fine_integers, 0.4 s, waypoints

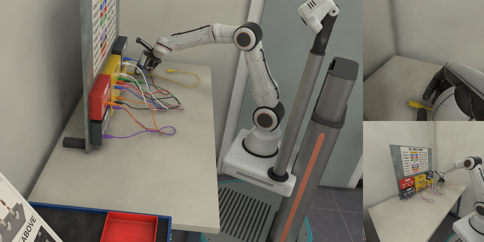R 794 -99 24, 45 19 -87, 38 -92 0, 8, tips 24 46 154, 25 88 156, 9 62 105, -14 57 94, -31 55 84. Base. Camera -102 1474 918, 30 -78 -55, -90 -42 11
79419,-9895,2401,-28910,-5745,-7569,800,2418,4566,15436,2487,8792,15640,882,6200,10492,-1385,5740,9369,-3051,5523,8447,0,0,0

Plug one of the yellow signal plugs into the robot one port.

81284,-9952,367,-28676,-6184,-7704,764,2416,4605,15437,2492,8742,15619,872,6211,10516,-1389,5755,9358,-2962,5525,8399,7,5,-1
